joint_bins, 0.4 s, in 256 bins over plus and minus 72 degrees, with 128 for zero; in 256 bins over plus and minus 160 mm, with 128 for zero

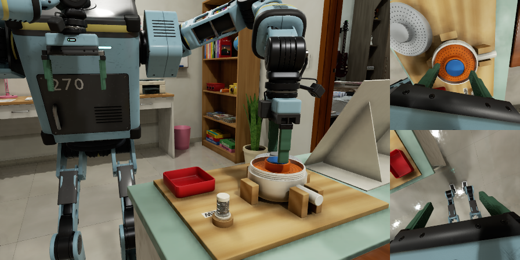R joints 127 11 -78 123 -75 96 -67, 299 2 253, 0 0 -100, 0 -100 0, 110. L joints -27 129 29 90 115 -60 95, 528 430 114, 0 0 -100, 96 -27 0, 70. Torso joints 390. Base. Camera 1043 99 297, -94 26 -22, 27 96 0

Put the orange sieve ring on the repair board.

128 128 128 128 128 128 128 255 123 129 128 127 127 133 128 162 128 128 128 128
